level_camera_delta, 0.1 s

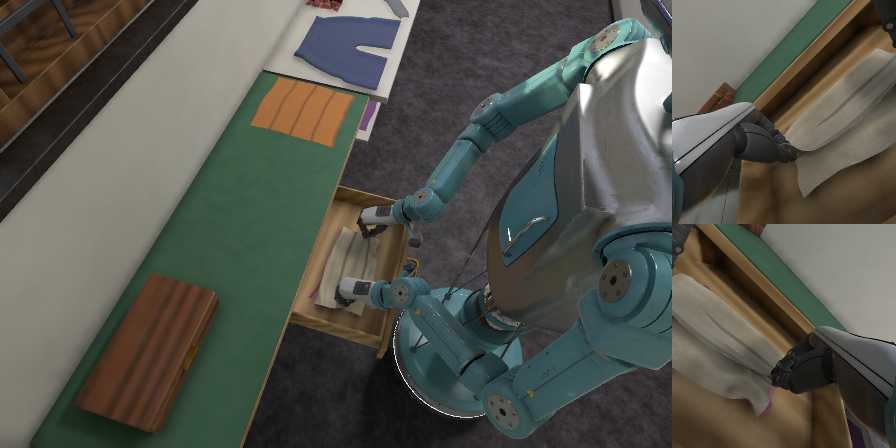R 128 972 579, -14 99 4, -95 -14 28, 0, tips 14 41 125, 22 48 125, 4 49 126. L 70 972 379, -14 99 4, 95 14 -28, 0, tips 15 -42 126, 17 -52 126, 4 -45 124. Base. Camera 1696, 3 85 53, 100 -4 0

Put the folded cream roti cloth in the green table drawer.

R505503499501500501500t504521492i498487494m501492496 L505503499501499501500t502478491i502518493m501504498 B500500500
